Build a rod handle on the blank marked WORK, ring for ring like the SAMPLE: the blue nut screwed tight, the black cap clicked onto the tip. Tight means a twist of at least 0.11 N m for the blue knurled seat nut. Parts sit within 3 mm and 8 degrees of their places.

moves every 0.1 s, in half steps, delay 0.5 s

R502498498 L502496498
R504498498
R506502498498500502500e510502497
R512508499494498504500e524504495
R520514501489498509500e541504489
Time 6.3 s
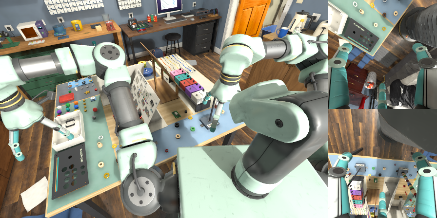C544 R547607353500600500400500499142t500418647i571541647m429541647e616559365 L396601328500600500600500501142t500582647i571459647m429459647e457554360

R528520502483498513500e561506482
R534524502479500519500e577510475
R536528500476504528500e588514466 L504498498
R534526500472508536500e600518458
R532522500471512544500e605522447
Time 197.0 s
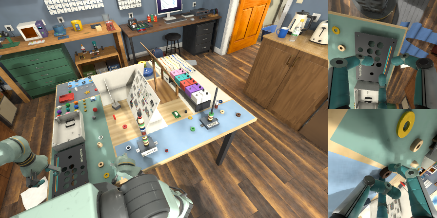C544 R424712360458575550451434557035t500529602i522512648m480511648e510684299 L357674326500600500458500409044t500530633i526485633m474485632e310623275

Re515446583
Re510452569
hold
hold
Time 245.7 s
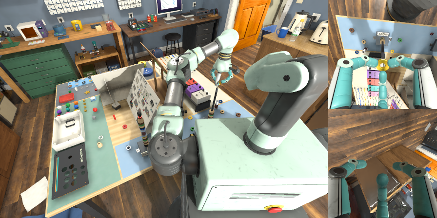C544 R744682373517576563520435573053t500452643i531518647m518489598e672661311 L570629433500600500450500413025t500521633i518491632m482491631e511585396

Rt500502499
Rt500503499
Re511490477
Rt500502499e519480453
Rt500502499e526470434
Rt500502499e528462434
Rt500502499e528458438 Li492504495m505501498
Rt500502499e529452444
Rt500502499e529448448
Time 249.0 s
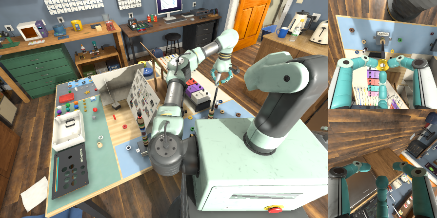C544 R715681381513565575494425566046t500462639i531518647m518489595e680639272 L570629433500600500450500413025t500521632i518491632m482491632e511585396

R364490534519472481500e455562515
R364490534519472481500e459556521
R366490534519470479500e460554527
R366490534519470479500e458552531
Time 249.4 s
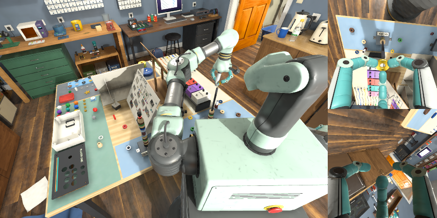C544 R689679388506553584471420553046t500462639i531518647m518489595e671650269 L570629433500600500450500413025t500521632i518491632m482491632e512585396

R366490536519470479500e458552537
R364490536519470481500e460550541
R364490536519470481500
R364492534519470481500
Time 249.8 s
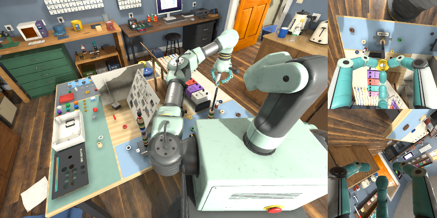C544 R665678395497543590454419537046t500462639i531518647m518489595e663661272 L570629433500600500450500413025t500521632i518491632m482491632e512585396

R366494534519472479500
R366500534519472479500
R366504536519470479500e460538559
R366510536519470479500
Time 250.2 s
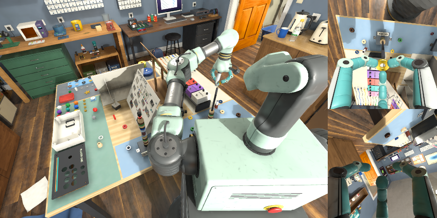C544 R642676401486534593439423519046t500462639i531518647m518489595e655670278 L570629433500600500450500413025t500521632i518491632m482491632e512585396

R366512536519470479500
R368516534519470479500
R370520534517470479500
R382520531515474481500
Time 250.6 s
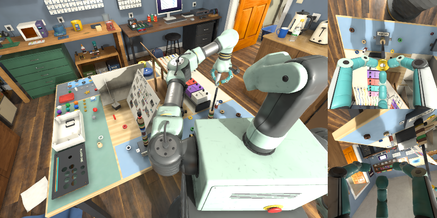C544 R622676407475527593430429502046t500462639i531518647m518489595e649676284 L570629433500600500450500413025t500521632i518491632m482491632e512585396

R395518527513476483500
R417514521511482487500
R437510518509486489500e485506543
R453504523e479508541
